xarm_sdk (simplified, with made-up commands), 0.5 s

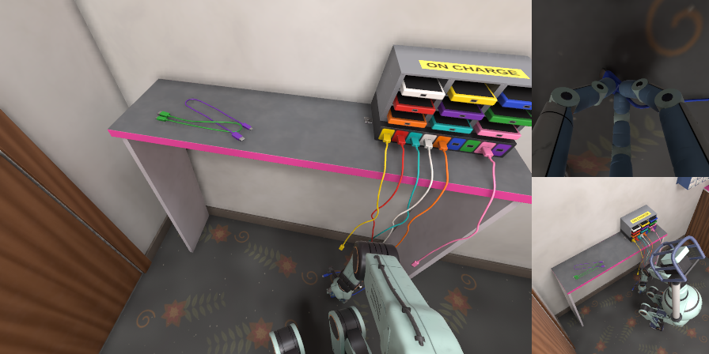R 300 -209 37, -1 0 -100, -34 -94 0, 3, tips 0 -15 148, 8 3 146, -3 4 145. Base. Head -15 50. Camera 99 190 1253, 62 -17 -77, -26 -97 0
arm.set_servo_cartesian([299.6, -208.9, 37.4, -180.0, 0.4, -19.7])
arm.set_gripper_position(15)
arm.move_thumb(0.0, -14.7, 148.3)
arm.move_index(7.8, 2.8, 145.9)
arm.move_middle(-3.0, 3.8, 144.9)
base.move(0.0, 0.0, 0.0)
head.move(-15.1, 50.0)

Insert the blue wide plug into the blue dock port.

arm.set_servo_cartesian([299.6, -208.9, 37.4, -180.0, 0.5, -19.7])
arm.set_gripper_position(0)
arm.move_thumb(0.0, -2.9, 143.6)
arm.move_index(-3.3, -5.1, 138.2)
arm.move_middle(9.6, -5.5, 134.5)
